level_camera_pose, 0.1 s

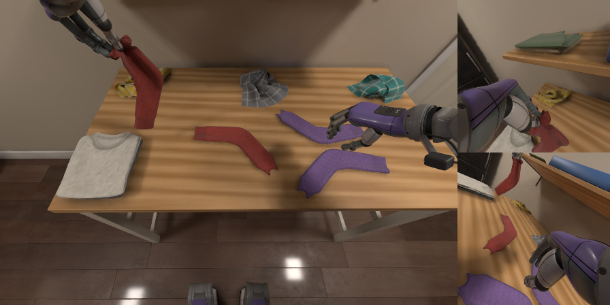R 274 374 278, -11 98 14, -63 -17 76, 26, tips 15 26 124, 21 67 125, 4 68 125, -12 68 122. L -230 197 389, 19 94 28, 82 0 -57, 0, tips 13 -37 124, 22 -49 125, 2 -47 125, -12 -47 122. Base. Head 0 57. Camera 1307, 0 84 54, 100 0 0
R569594320489598514437483576026t500500500i500500500m500500500r500500500 L442549347519594528582500443000t500500500i500500500m500500500r500500500 B500500500 E500500

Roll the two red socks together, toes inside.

L446550349519594528583500444000t507464481i496522489m503510494r500499500
